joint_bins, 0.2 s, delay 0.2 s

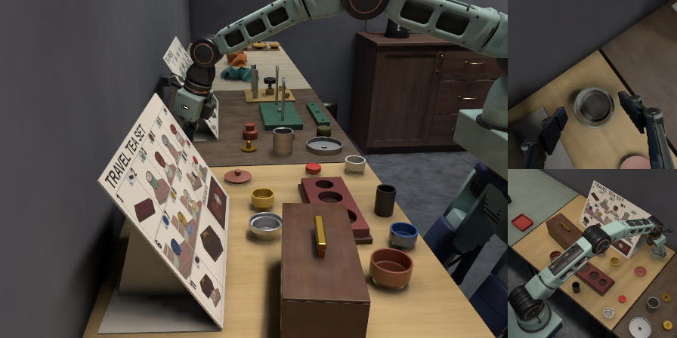R joints 11 66 -7 50 5 44 5, 774 -188 75, 32 -11 -94, -34 -94 0, 90. Torso joints 391. Base. Camera 659 846 518, -7 -90 -43, -100 8 0

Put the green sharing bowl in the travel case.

128 130 128 127 128 127 128 167 128 128 128 128
